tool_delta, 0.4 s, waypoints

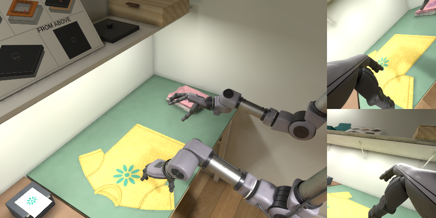R 70 740 948, -78 61 -13, -61 -71 36, 85, tips 15 -3 125, 25 95 127, 5 99 125, -15 97 122, -38 95 107. L -1 809 606, -1 100 1, 70 2 -71, 84, tips 15 3 125, 25 -95 127, 5 -98 125, -15 -97 122, -38 -95 107. Base. Camera 938, 0 61 79, 100 -1 0

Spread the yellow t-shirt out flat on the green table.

R497474517518495484492t500512501i501502500m500495500r500497500l501498501 L502505513500500504493t500495501i500496498m500505500r500502500l501503501 B500500500
